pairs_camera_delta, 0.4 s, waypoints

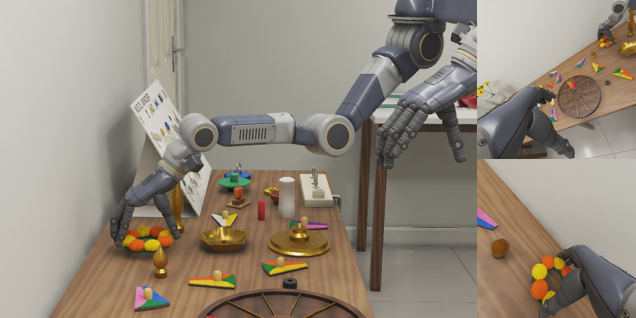R -186 158 1450, 0 97 25, -97 7 -24, 96, tips 15 -14 122, 21 103 125, 4 104 125, -13 99 121, -27 98 106. L 268 -4 1047, 0 97 25, 99 -4 14, 96, tips 15 12 123, 21 -106 124, 4 -106 125, -13 -107 122, -28 -104 102. Base. Camera 1330, 0 -97 -25

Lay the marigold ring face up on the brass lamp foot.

R: position x=+59 y=-45 z=-5 rotation rx=+0.1 ry=-7.6 rz=-1.8 grip=-8 thumb thumb_x=+0 thumb_y=+14 thumb_z=+3 index index_x=+0 index_y=-7 index_z=+2 middle middle_x=+0 middle_y=-4 middle_z=+0 ring ring_x=+0 ring_y=-2 ring_z=+0 little little_x=+0 little_y=+0 little_z=+0 | L: position x=+1 y=+0 z=+0 | base forward=+0 left=+0 turn_left=+0.0
